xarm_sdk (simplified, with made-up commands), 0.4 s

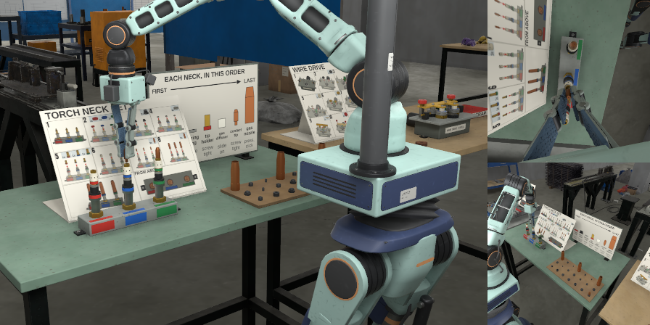R 527 342 191, 0 0 -100, -94 -35 0, 11. Base. Camera -822 1045 586, 75 -60 -28, -62 -78 0
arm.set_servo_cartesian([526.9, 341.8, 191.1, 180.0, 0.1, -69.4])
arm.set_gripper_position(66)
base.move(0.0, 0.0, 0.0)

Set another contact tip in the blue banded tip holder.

arm.set_servo_cartesian([527.1, 341.4, 183.5, 180.0, 0.1, -69.4])
arm.set_gripper_position(0)
base.move(0.0, 0.1, 0.0)
